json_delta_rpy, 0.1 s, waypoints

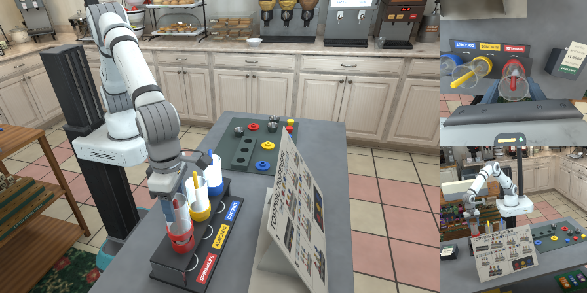R 519 -420 229, 0 1 -100, 14 -99 -1, 57. Base. Camera 799 -819 690, -31 78 -54, 94 33 -6

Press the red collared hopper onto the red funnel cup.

{"arm": {"position": {"x": 6.2, "y": 0.5, "z": -8.7}, "rotation": {"roll": -0.2, "pitch": 2.8, "yaw": 0.0}, "grip": 0.44}, "base": {"forward": 0.1, "left": 0.0, "turn_left": 0.0}}
